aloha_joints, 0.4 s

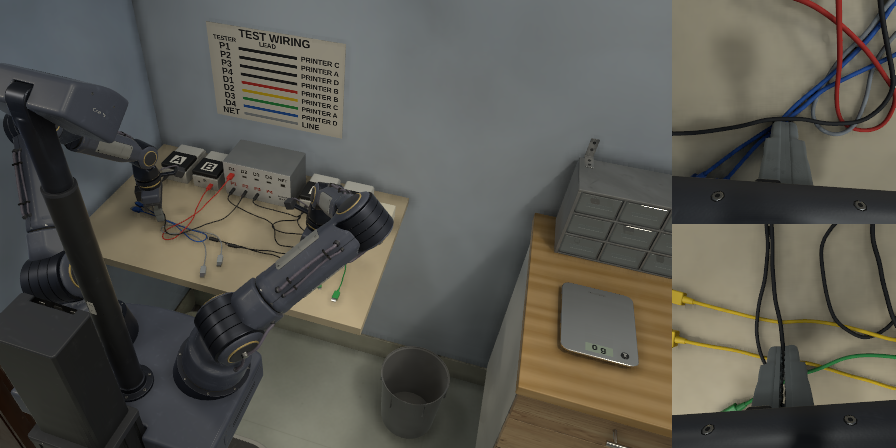R joints 35 43 41 99 -41 54 -66, 478 -209 35, 0 26 -97, 100 0 0, 2. L joints 15 39 12 96 -35 47 -43, 499 257 18, 3 -4 -100, -87 -50 0, 0. Torso joints 517. Base. Camera -548 -595 1116, 72 21 -66, 31 -95 3
[0.270, 0.686, 0.207, 1.669, -0.605, 0.828, -0.748, 0.00, 0.619, 0.747, 0.715, 1.726, -0.710, 0.936, -1.152, 0.02, 0.517, 0.000, 0.000, 0.000]

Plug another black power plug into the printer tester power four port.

[0.224, 0.599, 0.258, 1.655, -0.562, 0.953, -0.789, 0.00, 0.620, 0.746, 0.715, 1.726, -0.709, 0.936, -1.152, 0.00, 0.516, 0.000, 0.000, 0.000]
